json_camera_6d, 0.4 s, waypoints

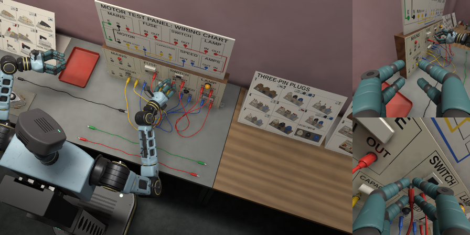R -32 -158 1688, 49 -73 48, 65 -6 -75, 3, tips 18 -10 131, 19 9 131, -19 11 132, -19 -11 132. L -515 -253 1625, 91 -13 40, 28 89 -36, 22, tips 19 19 131, 19 -19 131, -19 -19 131, -19 19 131. Base. Camera 1682, 2 -39 -92
{"right": {"position": [-0.032, -0.158, 1.688], "rotation": [-0.580, -0.679, -0.450, 0.654, -0.058, -0.754], "gripper": 0.003, "thumb": [0.018, -0.010, 0.131], "index": [0.019, 0.009, 0.131], "middle": [-0.019, 0.011, 0.132], "ring": [-0.019, -0.011, 0.132]}, "left": {"position": [-0.515, -0.253, 1.625], "rotation": [0.304, -0.444, -0.843, 0.285, 0.886, -0.365], "gripper": 0.022, "thumb": [0.019, 0.019, 0.131], "index": [0.019, -0.019, 0.131], "middle": [-0.019, -0.019, 0.131], "ring": [-0.019, 0.019, 0.131]}, "base": [0.000, 0.000, 0.000]}

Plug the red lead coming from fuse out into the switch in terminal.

{"right": {"position": [-0.032, -0.161, 1.688], "rotation": [-0.581, -0.677, -0.452, 0.655, -0.059, -0.754], "gripper": 0.003, "thumb": [0.018, -0.010, 0.131], "index": [0.019, 0.010, 0.131], "middle": [-0.019, -0.012, 0.120], "ring": [-0.019, 0.014, 0.119]}, "left": {"position": [-0.515, -0.254, 1.626], "rotation": [0.305, -0.445, -0.842, 0.285, 0.886, -0.366], "gripper": 0.022, "thumb": [0.019, 0.019, 0.131], "index": [0.019, -0.019, 0.131], "middle": [-0.019, -0.020, 0.131], "ring": [-0.019, 0.020, 0.131]}, "base": [0.000, 0.000, 0.000]}
